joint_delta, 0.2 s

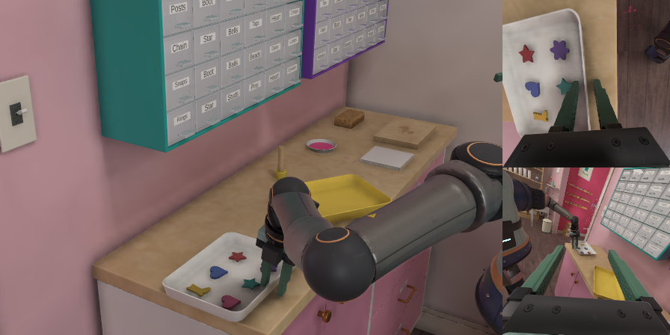R joints 73 48 -58 83 -23 77 -86, 442 -98 327, -26 96 -7, 93 27 25, 80. L joints 100 119 -113 126 -106 64 -36, 276 476 21, 30 1 -95, -68 -69 -23, 26. Torso joints 349. Camera -673 757 693, 89 -22 -40, -24 -97 1

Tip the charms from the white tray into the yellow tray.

L500500500500500500500475
